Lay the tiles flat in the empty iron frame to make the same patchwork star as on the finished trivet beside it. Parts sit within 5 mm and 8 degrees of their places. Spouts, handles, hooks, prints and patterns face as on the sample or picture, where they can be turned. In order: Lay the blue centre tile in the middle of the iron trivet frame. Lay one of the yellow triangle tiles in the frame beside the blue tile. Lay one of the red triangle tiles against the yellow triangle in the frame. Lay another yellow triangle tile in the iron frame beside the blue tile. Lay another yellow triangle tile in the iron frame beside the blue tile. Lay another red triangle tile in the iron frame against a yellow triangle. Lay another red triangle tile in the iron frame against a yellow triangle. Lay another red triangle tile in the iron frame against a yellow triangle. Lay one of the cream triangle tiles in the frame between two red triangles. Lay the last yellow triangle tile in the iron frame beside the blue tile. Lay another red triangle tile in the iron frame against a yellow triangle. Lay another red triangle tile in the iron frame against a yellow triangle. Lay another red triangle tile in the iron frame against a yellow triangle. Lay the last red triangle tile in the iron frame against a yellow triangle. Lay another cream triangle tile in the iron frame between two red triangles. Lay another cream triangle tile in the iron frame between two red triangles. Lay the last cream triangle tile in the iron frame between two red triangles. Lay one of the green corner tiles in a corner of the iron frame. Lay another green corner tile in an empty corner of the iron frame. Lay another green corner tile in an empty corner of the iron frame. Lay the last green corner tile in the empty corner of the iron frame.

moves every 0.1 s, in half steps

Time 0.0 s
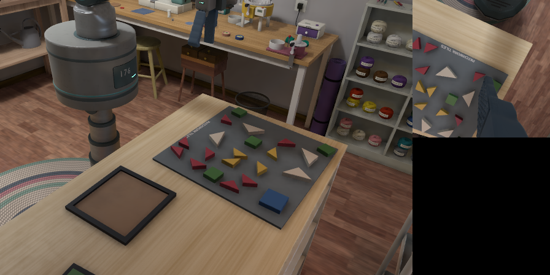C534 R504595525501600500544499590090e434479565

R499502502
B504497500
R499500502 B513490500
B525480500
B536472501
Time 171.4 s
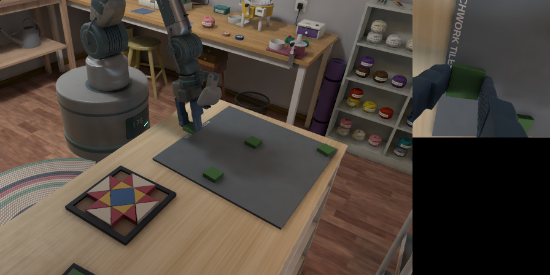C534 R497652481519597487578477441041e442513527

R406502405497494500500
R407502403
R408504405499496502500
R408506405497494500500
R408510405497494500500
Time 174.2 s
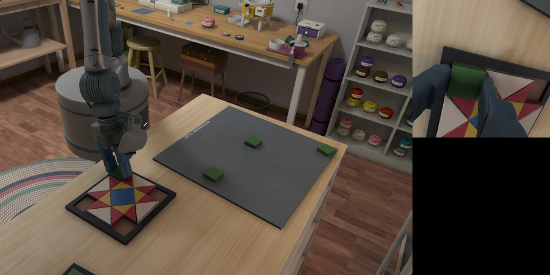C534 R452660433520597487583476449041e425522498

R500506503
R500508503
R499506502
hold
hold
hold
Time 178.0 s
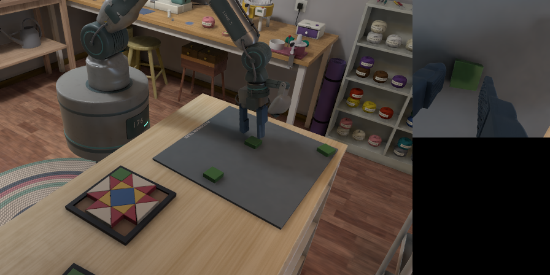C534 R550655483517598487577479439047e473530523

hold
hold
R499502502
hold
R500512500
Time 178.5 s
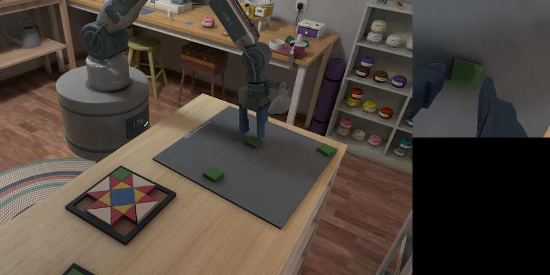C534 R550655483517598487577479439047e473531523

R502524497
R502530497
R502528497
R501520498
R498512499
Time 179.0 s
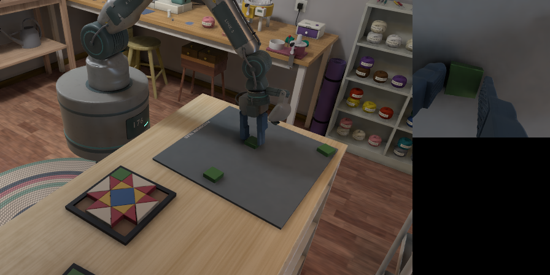C534 R551661482517598487577479439047e476534521

R497506500
hold
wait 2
R497500500500500500491
hold
hold
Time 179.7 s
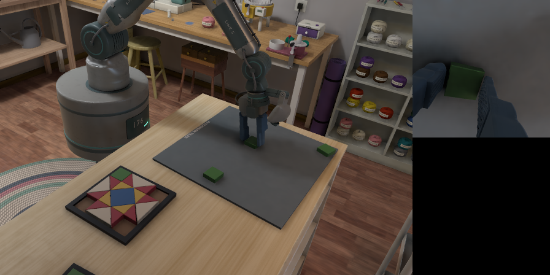C534 R551662482517598487577479439047e476534521

hold
hold
R498492499
R498480499500500500496
R494470495
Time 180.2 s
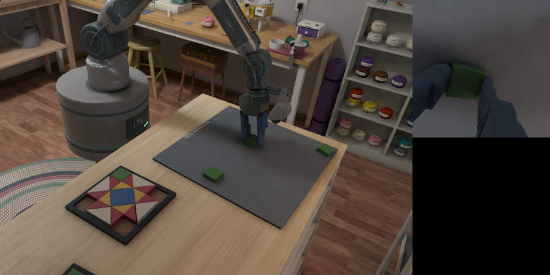C534 R551659482517598487577479439041e475533522

R485468489500502500500
R467472474501512498500
R446476456500522500500
R422482437500534500500
R407488423500544500500
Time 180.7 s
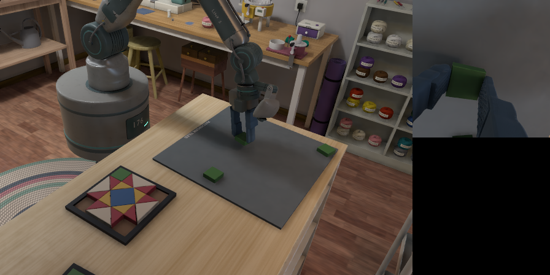C534 R538652471515598485564479426041e467528520

R400494416498552499500
R399498415497552500500
R399502418499552502500
R399502418499554502500
R399502415496554502500
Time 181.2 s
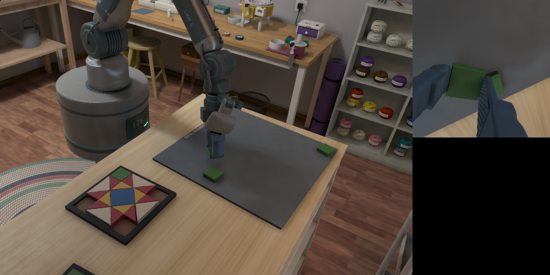C534 R512652449507598479522478405041e457525512

R399502415496554502500
R400504416499552502500
R400506416499552502500
R400510416499554502500
R401512419496554502500
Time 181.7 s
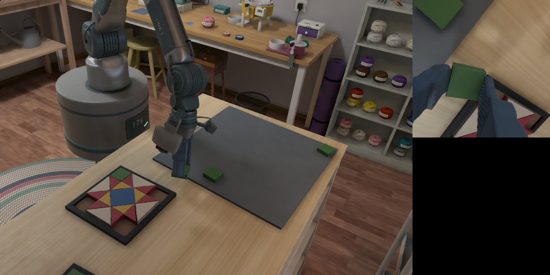C534 R486653426496598479475478406041e449527501

R414514428496550502500
R429512441498544503500
R454508462499530502500
R476504482499518502500
R491502496
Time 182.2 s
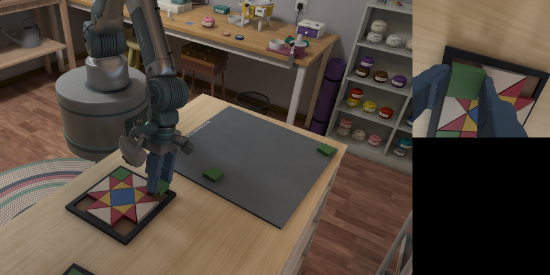C534 R473655415489597480450477416041e445531492

hold
hold
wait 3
R501500506
hold
hold
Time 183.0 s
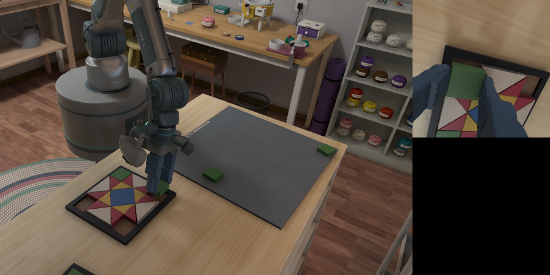C534 R473655415488597480450477417041e445532492

hold
R500510503
R500518503
R500524503
R499520502
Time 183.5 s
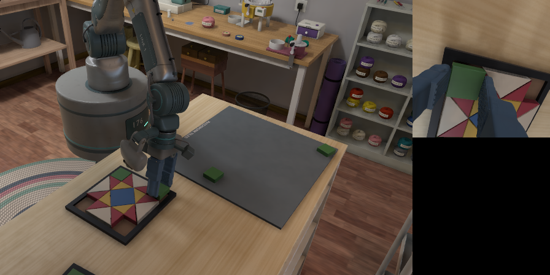C534 R473659415488597480450477417041e446533491

R498514503
R496506502
R496504502
R496506502
R499508502
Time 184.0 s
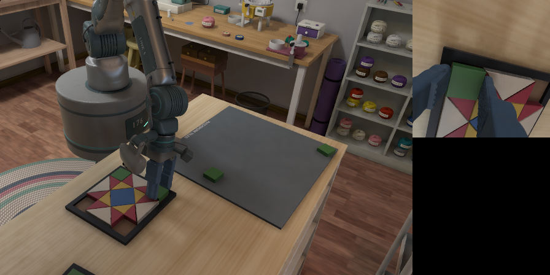C534 R472661415488597480450477417041e446534490

R500506503
hold
hold
hold
R499500502500500500510
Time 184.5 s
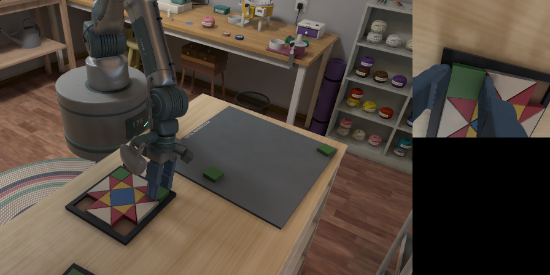C534 R473661415488597480450477417041e446534490

R499500502500500500503
hold
R498492503
R499478504
R504468505
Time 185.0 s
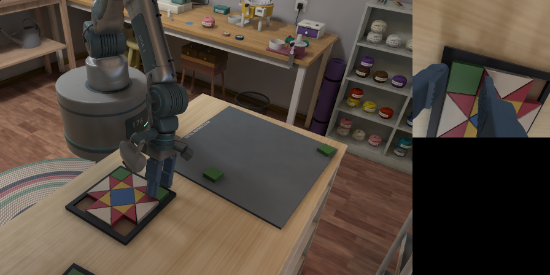C534 R472658415488597480450477417044e446533491

R513466509500496500503
R536468521500478500500
R562472537500454500500
R590482553500426500500
R608494563503404500500
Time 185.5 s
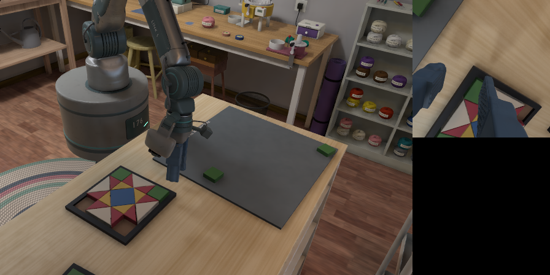C534 R488652424497597477487477404047e448528498

R615506566503392500500
R615512563503388500500
R601516558504394498500
R584514548504406498500
R555510532502434497500
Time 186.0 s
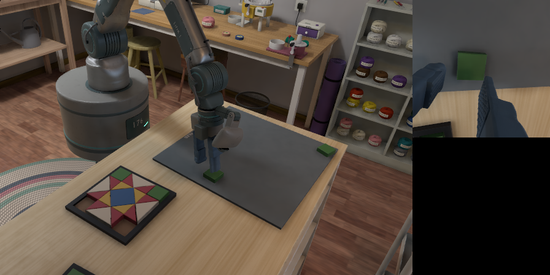C534 R514654438515598485569479430047e456529503

R529506518501462498500
R510504507501484498500
hold
hold
hold
hold
